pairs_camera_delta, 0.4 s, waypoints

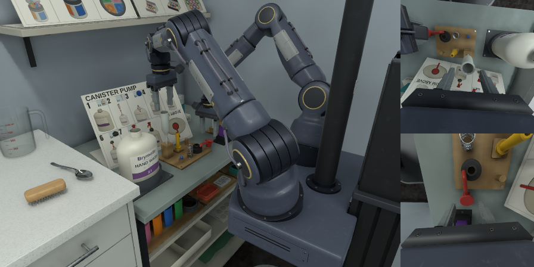R 38 -7 1233, 1 90 43, -83 -23 50, 52. L -137 -110 1080, 2 90 43, -64 35 -69, 56. Base. Camera 599, -2 -90 -43

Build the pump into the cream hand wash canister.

R: position x=+0 y=+35 z=+17 rotation rx=+0.9 ry=-0.4 rz=-1.1 | L: position x=+0 y=+23 z=+9 | base forward=+0 left=+0 turn_left=+0.0
